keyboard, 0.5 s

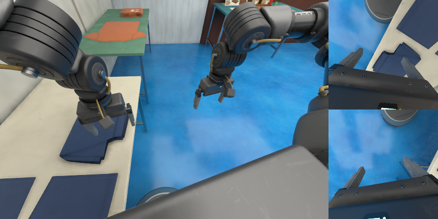R 188 390 357, 0 100 0, -95 0 -31, 110. L -166 356 217, 0 100 0, -95 0 -31, 110. Base. Head -18 51. Camera 1401, 0 77 63, 100 0 0

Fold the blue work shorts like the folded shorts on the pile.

B 46 0 0.0
